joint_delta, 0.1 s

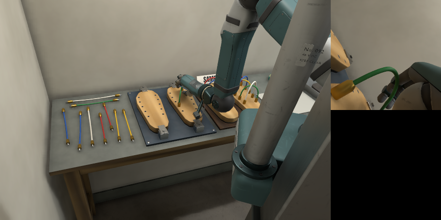R joints -48 57 125 -82 -20, 427 413 54, 61 37 -70, 28 72 63, 19, tips 15 30 124, 21 64 125, 4 64 126. Torso joints 683. Base. Camera -436 279 612, 77 18 -61, 27 -96 6

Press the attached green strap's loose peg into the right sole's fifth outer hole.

R500500500500500493t500505500i500496500m500495499 B500500500
